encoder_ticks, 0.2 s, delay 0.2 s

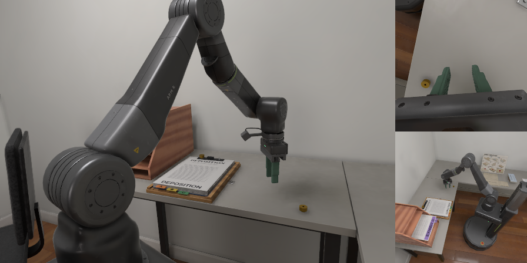R joints 0 52 75 0 53 44, 627 -65 854, 0 1 -100, 70 71 0, 40. Torso joints 447. Base. Camera -119 -429 1209, 72 66 -23, 66 -74 -6
2049,2636,2899,2052,2655,2552,40,447,0,0,2048

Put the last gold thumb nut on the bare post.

2159,2647,2912,2051,2631,2188,40,447,0,0,2048
